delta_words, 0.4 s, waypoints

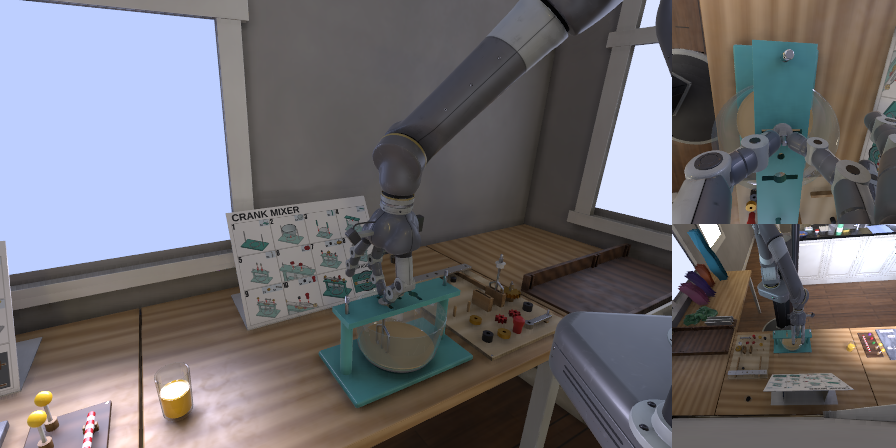R 103 358 645, -4 99 10, -45 -10 89, 6, tips 0 -16 175, 30 95 176, 0 13 178, -30 100 175. Base. Camera 1342, 0 32 95, 100 -1 0

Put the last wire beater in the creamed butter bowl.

R right 28 up 39 away 20 open 15t500493500i500521487m500508500r500521486 B500500500
